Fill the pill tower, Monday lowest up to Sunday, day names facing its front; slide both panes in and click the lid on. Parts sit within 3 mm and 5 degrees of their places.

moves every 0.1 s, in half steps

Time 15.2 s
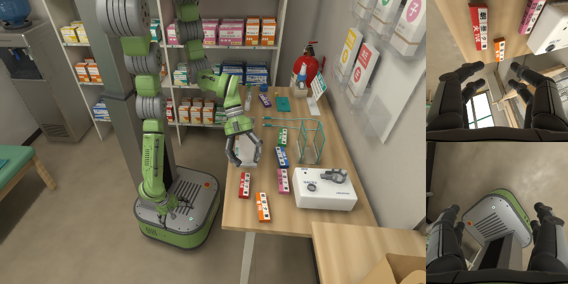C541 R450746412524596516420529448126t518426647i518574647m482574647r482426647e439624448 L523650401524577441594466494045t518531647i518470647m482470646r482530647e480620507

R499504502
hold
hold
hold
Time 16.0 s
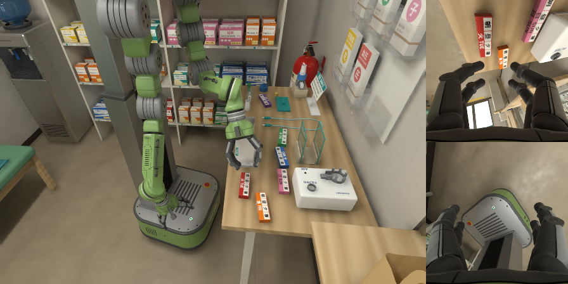C541 R450746412524596516420529448126t518426647i518574647m482574647r482426647e439625448 L523654401520585452595472490045t518531647i518470647m482470646r482530647e482619502

L501530498534498510500
L501528498534498510500
L501530498536500511500
L501530496534500512500
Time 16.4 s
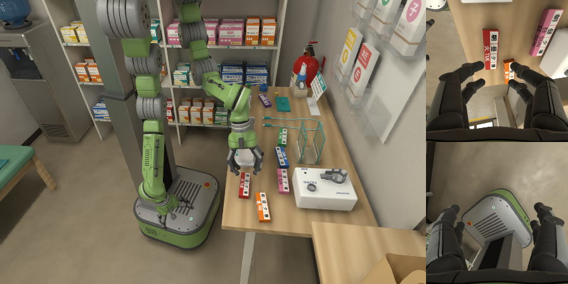C541 R450746412524596516420529448126t518426647i518574647m482574647r482426647e439625449 L523661400513596475597483485045t518531647i518470647m482470646r482530647e487612489

L501530498534498512500
L500528500532498512500
L500522500527500508500
L498516499519500506500
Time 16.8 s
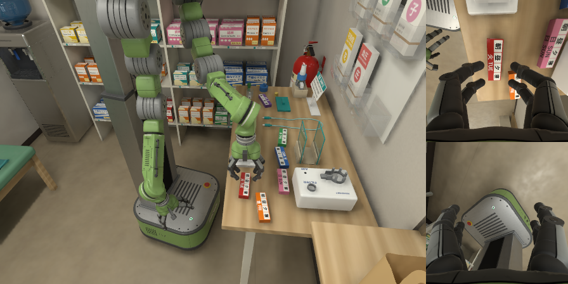C541 R450746412524596516420529448126t518426647i518574647m482574647r482426647e439625449 L523667400506600496598493483045t518531647i518470647m482470646r482530647e491603476

L498508501511500503500
hold
hold
hold
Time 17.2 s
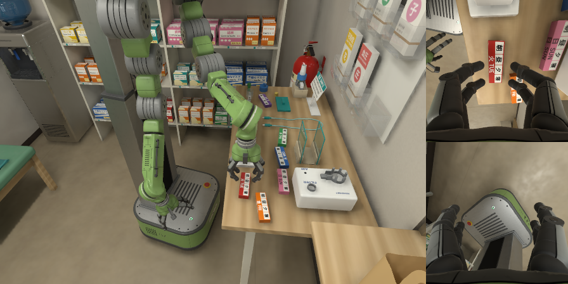C541 R450746412524596516420529448126t518426647i518574647m482574647r482426647e439625449 L523667400505600499598495483045t518531647i518470647m482470646r482530647e492600473

hold
hold
L499524502t500498500i500503500m500502500r500497500
L499550502t500494499i500509498m500509498r500491498
L499562504t500498500i500503500m500503500r500497500
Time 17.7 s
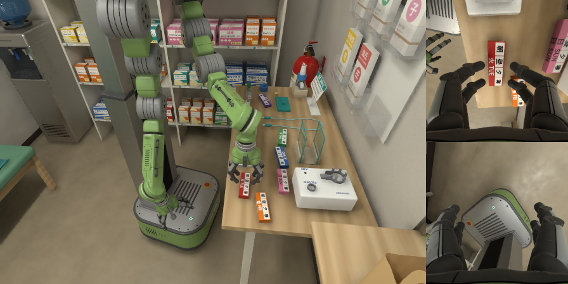C541 R450746412524596516420529448126t518426647i518574647m482574647r482426647e439625449 L523672400505600499598495483040t518529646i518472646m482472646r482528646e493601472

L499552502499502498500t500494499i500508498m500508498r500492498
L499534502t500497501i500502501m500502501r500498501
L499514502t500496501i500503501m500503501r500500501
Lt500498500i500503500m500503500r500496500
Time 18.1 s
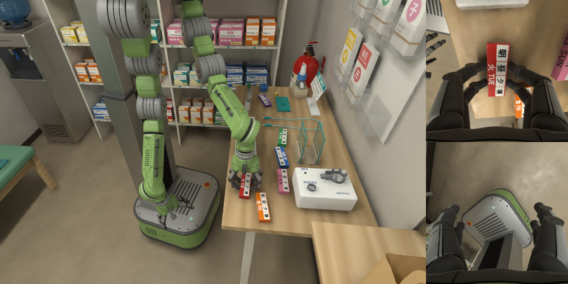C541 R450746412524596516420529448126t518426647i518574647m482574647r482426647e439625449 L523680400506600499598494482034t518525647i518475646m482475646r482525647e493601471

L499502504t500492497i500513496m500513496r500486496
Lt500486494i500521492m500521492r500478492
Lt500485494i500522491m500522492r500477491
L499494502t500486495i500521492
